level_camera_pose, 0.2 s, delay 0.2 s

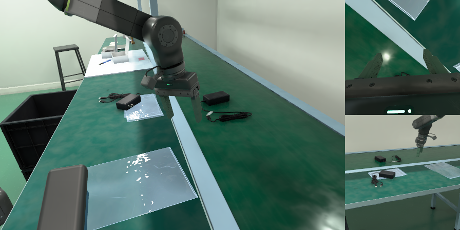R 11 295 566, 17 98 7, -83 11 55, 82. Camera 1133, -3 46 89, 100 7 0
R503574391517598507417511555082

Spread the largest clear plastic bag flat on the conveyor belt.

R483572375507600506401506512094
